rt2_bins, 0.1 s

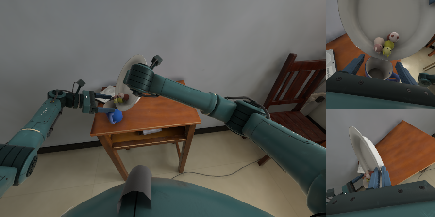R 573 5 1007, 75 1 -66, -30 -89 -35, 8. L 635 175 875, 24 -86 -46, -96 -27 0, 89. Camera 109 -11 1349, 69 -10 -72, -14 -99 0

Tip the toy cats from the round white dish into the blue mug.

0 127 131 130 123 126 128 255 128 128 128 128 128 128 49
